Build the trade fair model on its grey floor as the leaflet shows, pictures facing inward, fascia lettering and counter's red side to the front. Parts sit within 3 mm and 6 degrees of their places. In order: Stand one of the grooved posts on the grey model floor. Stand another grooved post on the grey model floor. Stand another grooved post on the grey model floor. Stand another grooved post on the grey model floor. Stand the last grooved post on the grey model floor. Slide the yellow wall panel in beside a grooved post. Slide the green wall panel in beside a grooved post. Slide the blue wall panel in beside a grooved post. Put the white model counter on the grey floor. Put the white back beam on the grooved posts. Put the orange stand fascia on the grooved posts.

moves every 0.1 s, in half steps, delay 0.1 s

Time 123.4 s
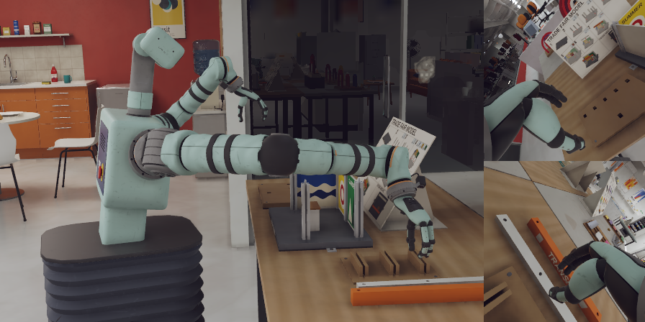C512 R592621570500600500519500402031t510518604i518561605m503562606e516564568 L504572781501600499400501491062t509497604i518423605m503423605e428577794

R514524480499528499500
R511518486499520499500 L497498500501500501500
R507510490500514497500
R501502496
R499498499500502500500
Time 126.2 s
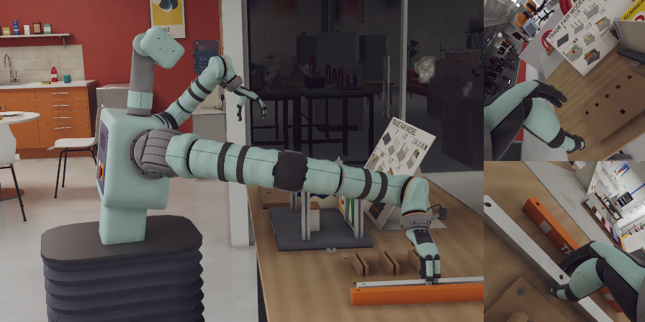C512 R594636567500600500504500400020t511523605i518555605m503555606e520575578 L503572781500600500400500491062t509497604i518423605m503423605e427577794

Rt501503500i499498500
Rt502505499i499497500m501497499
Rt502506499
Rt502507498i499496499m501496498
Rt503508498m501496498
Rt503508497i500496498
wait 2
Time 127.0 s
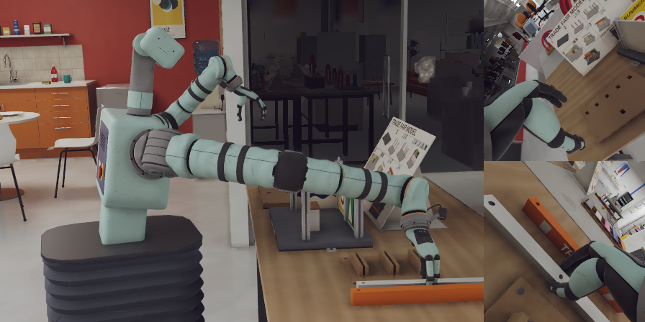C512 R594636567500600500504500400018t513524604i517555605m505554605e520575578 L503572781500600500400500491062t509497604i518423605m503423605e427577794

R496470501
R496446501
R496434501499498499500
R496428501500496500500
R496416501500488500500
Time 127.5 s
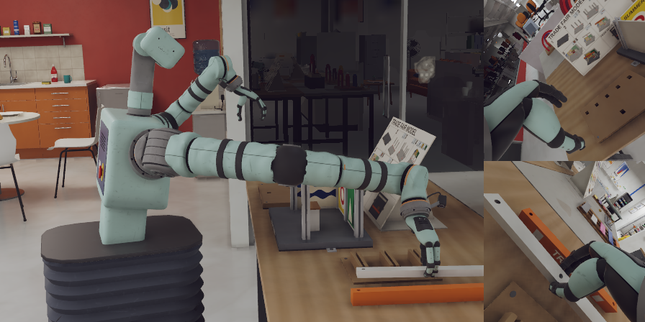C512 R594623568500600500506500400018t514524604i517555605m505554605e519568575 L503572781500600500400500491062t509497604i518423605m503423605e427577794

R497404500500478500500
R496398499500474500500
R496396501500474500500
R494396508501474501500
R491400520501474501500e489458494
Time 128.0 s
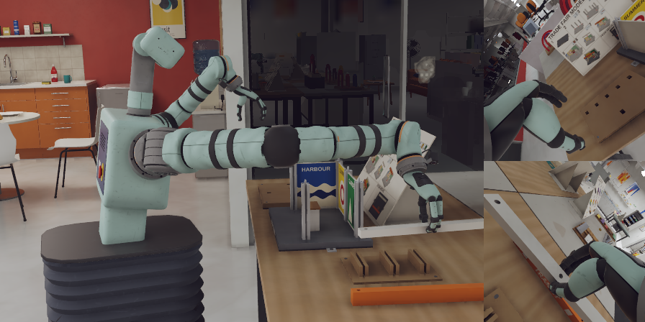C512 R593596568501600500529500404018t514524604i517555605m505554605e514555567 L503572781500600500400500491062t509497604i518423605m503423605e427577794

R489412540500470500500e492460497
R484428555500468500500
R482448569500466500500
R479468581500466500500
R476486589500468500500
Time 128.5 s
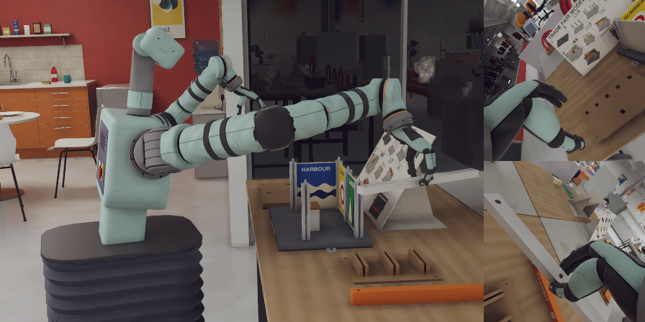C512 R589579585501600500557499418018t514524604i517555605m505554605e511548566 L503572781500600500400500491062t509497604i518423605m503423605e427577794

R476494598501468501500
R476498600501468501500
R476502600501468501500
R476502600501468501500
R474502599500470500500
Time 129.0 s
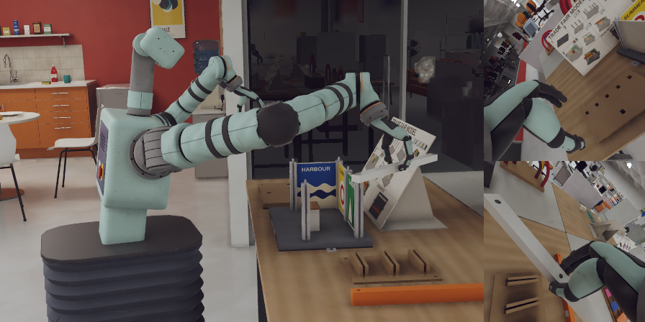C512 R583579612500600500579499439018t514524604i517555605m505554605e514547571 L503572781500600500400500491062t509497604i518423605m503423605e427577794

R474504599500470500500
R474504599501470501500
R474506599501470501500
R474508599501470501500
R474508599501470499500
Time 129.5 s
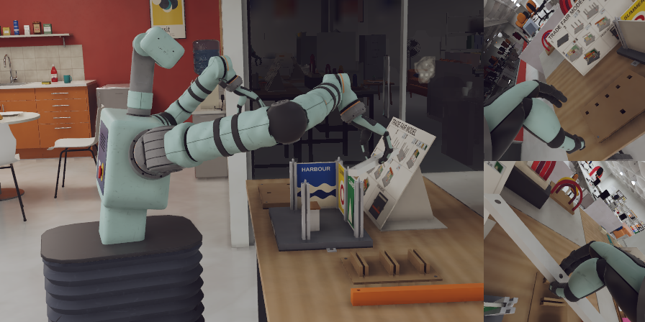C512 R578581638500600499592500462018t514524604i517555605m505554605e520548583 L503572781500600500400500491062t509497604i518423605m503423605e427577794

R476508598501470499500
R474508596501470501500
R476506595500470500500
R476506589501472499500
R479506578501474499500
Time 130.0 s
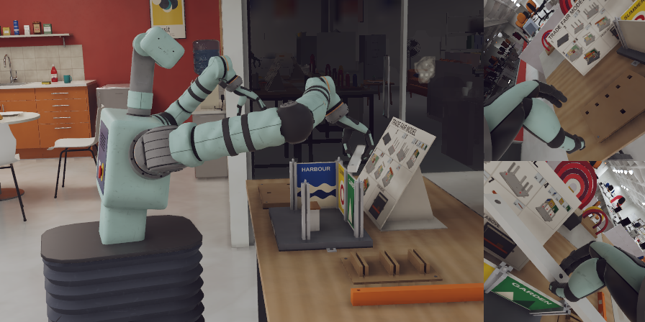C512 R571584666500600499599500490018t514524604i517555605m505554605e524551599 L503572781500600500400500491062t509497604i518423605m503423605e427577794

R484504558501480499500
R489502540503488500500
R493498518501494501500
R497496503
hold
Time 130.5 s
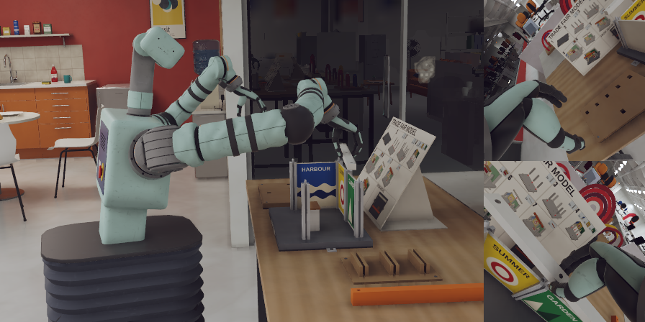C512 R569586678500600499600500503018t514524604i517555605m505554605e525553605 L503572782500600500400500491062t509497604i518423605m503423605e427577794

R499498496501500499500
hold
R497496497
R497496497
R500502494500494500500
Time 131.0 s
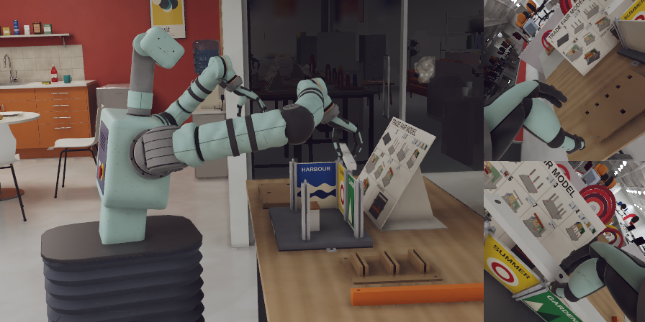C512 R569586678501600500600499504018t514524604i517555605m505554605e525553605 L503572782500600500400500491062t509497604i518423605m503423605e427577794

R501506493500488497500
R503508492500488497500
R503508492501488499500
R500510494501492499500
R499512496
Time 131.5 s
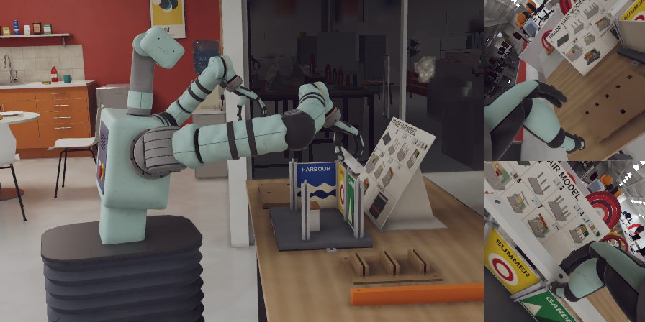C512 R569589677502600500599498513018t514524604i517555605m505554605e526556602 L503572781500600500400500491062t509497604i518423605m503423605e427577794

R497510497
R497508497
R497510497
R497510497
R497510497
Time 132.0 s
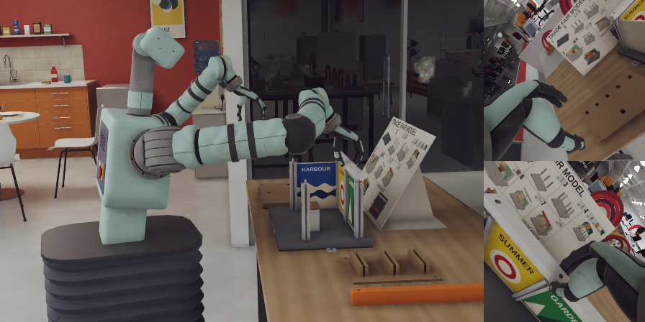C512 R569593677502600500599498513018t514524604i517555605m505554605e526558601 L503572781500600500400500491062t509497604i518423605m503423605e427577794

R500510497
hold
R497498497
hold
hold
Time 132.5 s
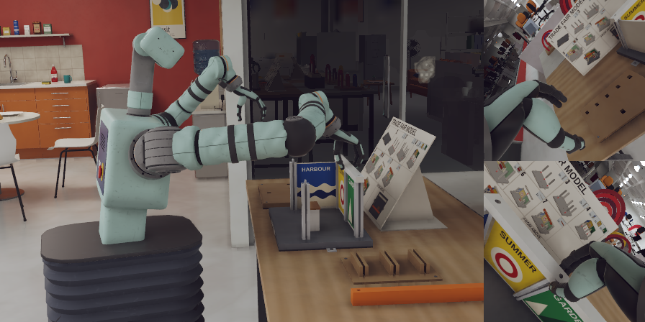C512 R569594677502600500599498513018t514524604i517555605m505554605e526559601 L503572781500600500400500491062t509497604i518423605m503423605e427577794

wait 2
Rt498486500i500513500m501512500
Rt497481500i499513500m501511499
Rt497481500i499513500m501511499
Rt498490500i500510500m499511500
Rt499498500i501504500m499506501
Rt500503500i501500500m498503501
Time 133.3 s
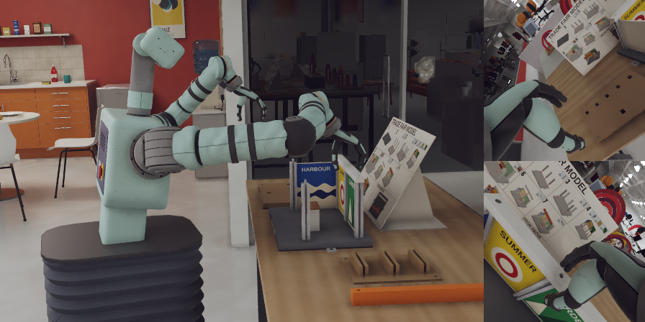C512 R569594677502600500599498513052t511506604i517571605m505569604e526559601 L503572781500600500400500491062t509497604i518423605m503423605e427577794

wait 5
R499498496
hold
hold
R499466496
R499434493
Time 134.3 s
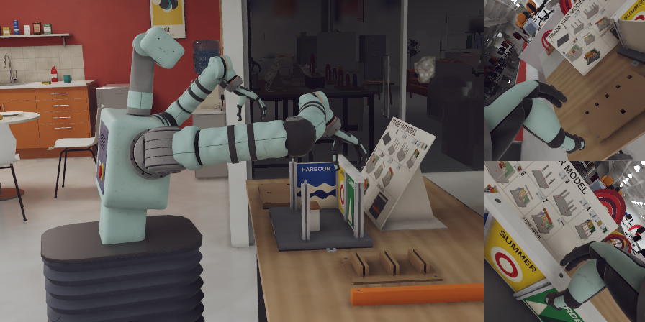C512 R570592677502600500599498513049t511509604i518570605m503570605e526558601 L503572781500600500400500491062t509497604i518423605m503423605e427577794

R500418483
R501416470500502500500
R503446458500514500500
R506484446500526500500
R510510428500532500500
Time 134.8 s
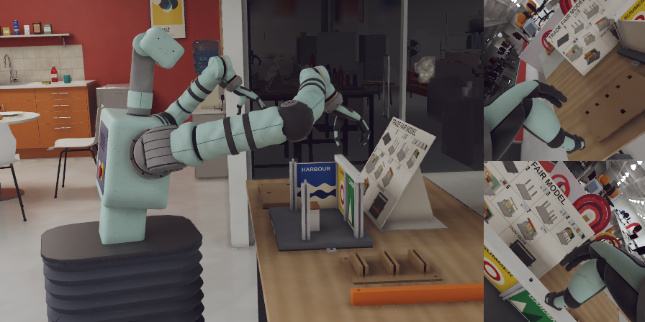C512 R571577668502600500600498503049t511509604i518570605m503570605e524549597 L503572781500600500400500491062t509497604i518423605m503423605e427577794

R511524412500534500500
R513528405500536500500
R513526405499536501500
R513526405500536503500
R511526407501536501500
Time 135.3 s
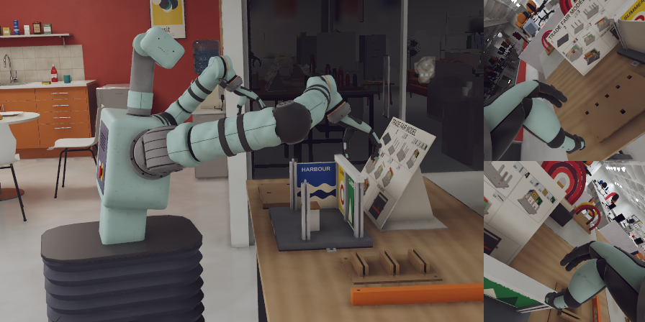C512 R574584646502600500596498473049t511509604i518570605m503570605e520549582 L503572781500600500400500491062t509497604i518423605m503423605e427577794

R511528407500536500500
R513528405499536501500
R513526405499534501500
R513526405500534500500
R513528405500536500500
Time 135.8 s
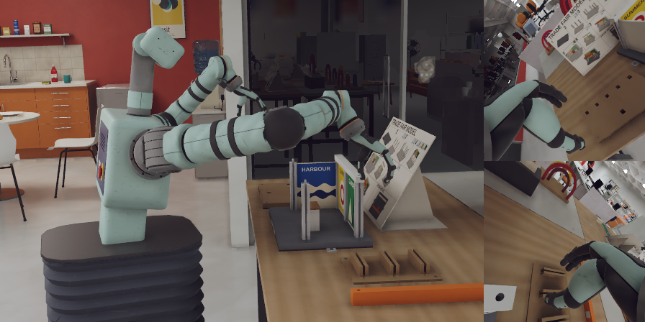C512 R578592620501600500581499442049t511509604i518570605m503570605e515551570 L503572781500600500400500491062t509497604i518423605m503423605e427577794

R513526408500536500500
R513526408499536501500
R511526407497536500500
R511526407499536499500
R513526408500534500500
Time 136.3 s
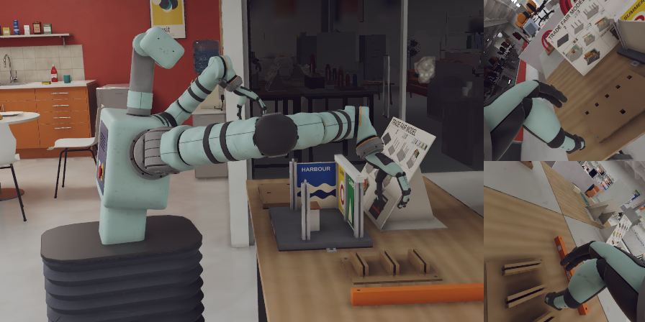C512 R582601591501600500554500416049t511509604i518570605m503570605e511553563 L503572781500600500400500491062t509497604i518423605m503423605e427577794

R511528407500534500500
R511526407500536500500
R511526407500536500500
R513526408499534499500
R511524415499534499500
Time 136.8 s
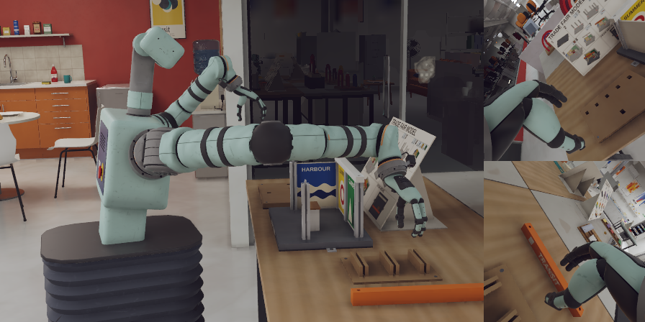C512 R586609567500600501525501403049t511509604i518570605m503570605e510557562 L503572781500600500400500491062t509497604i518423605m503423605e427577794

R509526424500534500500
R507530439499526499500
R506534458499514499500
R503536477499506499500
R500534492
